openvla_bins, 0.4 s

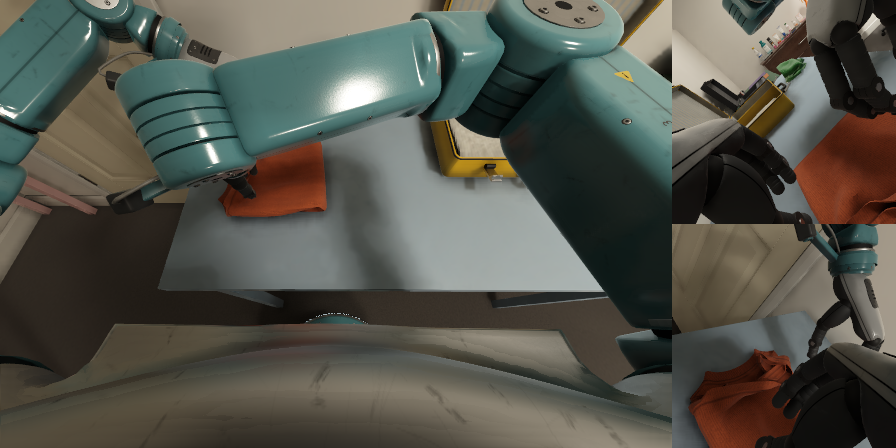R -149 -73 378, 0 41 91, -31 -87 39, 30, tips 15 24 124, 21 69 125, 4 69 125. L -157 -204 437, 23 40 89, -97 6 23, 30, tips 15 -24 125, 21 -69 125, 4 -69 125. Base. Head 1 66. Camera 409, 0 -41 -91

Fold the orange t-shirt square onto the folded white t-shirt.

148 126 128 128 147 174 79 128 128 128 128 128 128 128 128 128 148 125 128 129 117 146 82 128 128 128 128 128 128 128 128 128 128 128 128 128 128
